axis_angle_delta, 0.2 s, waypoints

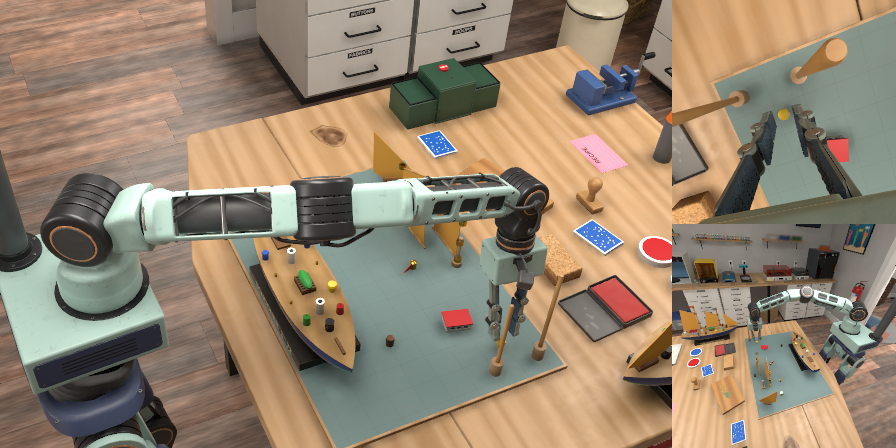R 662 -268 69, -4 -16 -99, -99 15 1, 26. Base. Camera -90 -999 1254, 35 64 -69, 89 -46 3

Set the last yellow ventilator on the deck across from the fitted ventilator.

position: 0.2 -0.1 -0.4; rotation: -0.33 -0.78 0.53 1.3
base: 0.0 0.0 0.0
